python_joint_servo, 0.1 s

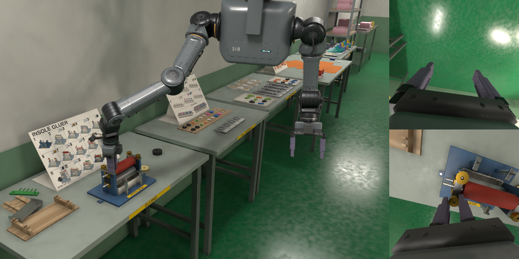R joints 51 3 77 45 68 -36 132, 468 -520 152, 0 0 -100, -98 -20 0, 24. L joints -11 6 0 126 1 -95 -1, 417 279 328, 34 8 -94, 2 100 9, 94. Torso joints 712. Base. Camera 1672 203 908, -89 -26 -38, -29 96 2
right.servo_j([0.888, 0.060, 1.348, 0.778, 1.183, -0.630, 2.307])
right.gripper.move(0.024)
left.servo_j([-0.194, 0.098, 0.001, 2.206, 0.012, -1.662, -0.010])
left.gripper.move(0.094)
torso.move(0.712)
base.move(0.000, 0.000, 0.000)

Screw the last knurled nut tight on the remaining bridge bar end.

right.servo_j([0.890, 0.059, 1.349, 0.780, 1.186, -0.628, 2.310])
right.gripper.move(0.036)
